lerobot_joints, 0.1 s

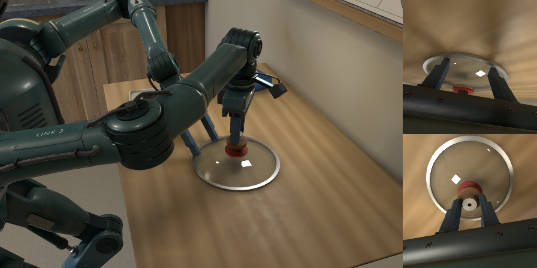R joints 100 9 -89 62 -83 97 77, 549 -33 85, 0 1 -100, -41 -91 -1, 34. L joints 110 31 -114 114 -106 47 -129, 481 23 24, 42 -36 -83, 65 76 0, 70. Torso joints 245. Base. Camera 394 -703 551, 9 82 -56, 99 -11 -1
{"right_j1.pos": 99.7, "right_j2.pos": 9.4, "right_j3.pos": -88.6, "right_j4.pos": 61.7, "right_j5.pos": -82.7, "right_j6.pos": 96.8, "right_j7.pos": 77.2, "right_grip.pos": 31, "left_j1.pos": 110.2, "left_j2.pos": 30.9, "left_j3.pos": -113.8, "left_j4.pos": 113.5, "left_j5.pos": -105.8, "left_j6.pos": 46.7, "left_j7.pos": -128.7, "left_grip.pos": 64, "t1.pos": 244.8, "forward.pos": 0.0, "left.pos": 0.0, "turn_left.pos": 0.0}

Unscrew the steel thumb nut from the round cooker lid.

{"right_j1.pos": 100.2, "right_j2.pos": 9.2, "right_j3.pos": -89.6, "right_j4.pos": 61.6, "right_j5.pos": -82.1, "right_j6.pos": 96.2, "right_j7.pos": 106.1, "right_grip.pos": 31, "left_j1.pos": 109.8, "left_j2.pos": 30.3, "left_j3.pos": -114.3, "left_j4.pos": 113.1, "left_j5.pos": -106.5, "left_j6.pos": 47.0, "left_j7.pos": -128.3, "left_grip.pos": 64, "t1.pos": 244.5, "forward.pos": -0.1, "left.pos": 0.0, "turn_left.pos": 0.0}
